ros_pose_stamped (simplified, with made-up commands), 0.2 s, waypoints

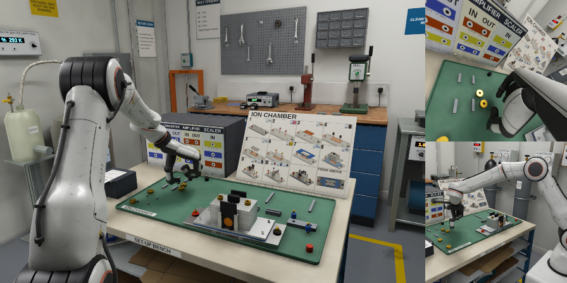R 726 180 45, 0 0 -100, 81 -59 0, 16, tips 24 40 154, 25 93 156, 9 62 106, -14 57 94, -30 55 85. Base. Camera -169 -343 491, 88 40 -27, 40 -91 -3
pose: {position: {x: 0.7256, y: 0.1805, z: 0.0455}, orientation: {x: 0.891, y: 0.454, z: 0.001, w: 0.002}}
gripper: {position: 0.0156}
thumb: {thumb_x: 0.0242, thumb_y: 0.0403, thumb_z: 0.1542}
index: {index_x: 0.0248, index_y: 0.0927, index_z: 0.1560}
middle: {middle_x: 0.0089, middle_y: 0.0618, middle_z: 0.1055}
ring: {ring_x: -0.0140, ring_y: 0.0569, ring_z: 0.0938}
little: {little_x: -0.0305, little_y: 0.0555, little_z: 0.0845}
base: {forward: 0.0000, left: 0.0000, turn_left: 0.000}

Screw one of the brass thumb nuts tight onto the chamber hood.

pose: {position: {x: 0.7305, y: 0.1876, z: 0.0403}, orientation: {x: 0.893, y: 0.451, z: 0.002, w: 0.001}}
gripper: {position: 0.0152}
middle: {middle_x: 0.0089, middle_y: 0.0624, middle_z: 0.1053}
ring: {ring_x: -0.0140, ring_y: 0.0570, ring_z: 0.0943}
little: {little_x: -0.0302, little_y: 0.0555, little_z: 0.0846}
